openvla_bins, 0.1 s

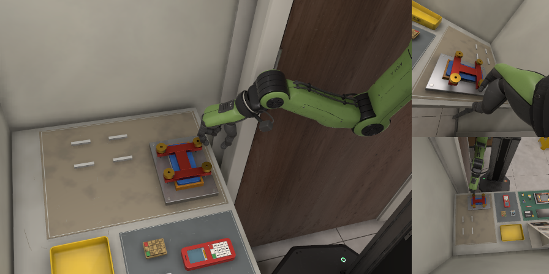R 20 15 1098, -11 66 74, -98 -18 1, 18, tips 15 22 124, 16 65 124, 6 44 74, -10 40 66. Base. Camera 1706, 11 -66 -74

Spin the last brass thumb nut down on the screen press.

126 130 126 128 127 126 57 128 128 128 128 129 128 128 128 128 128 128 128 128 128 128
